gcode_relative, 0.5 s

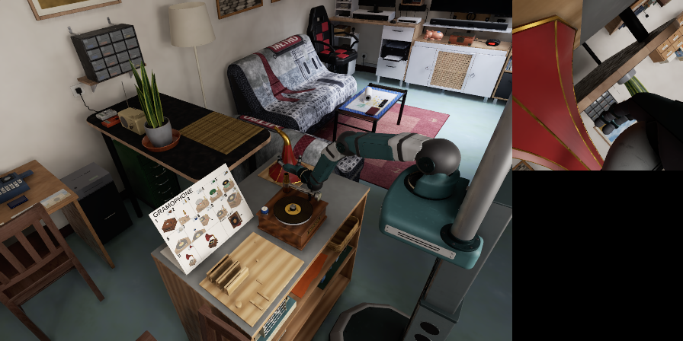R 742 -266 138, 56 -82 13, 83 56 0, 89, tips 15 -5 124, 23 98 125, 6 99 126. Base. Camera -7 891 1107, 52 -60 -60, -79 -61 -7

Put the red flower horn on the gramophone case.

G91 G1 X28.7 Y-20.9 Z5.3 A0.3 B0.2 C-0.6 S88.8
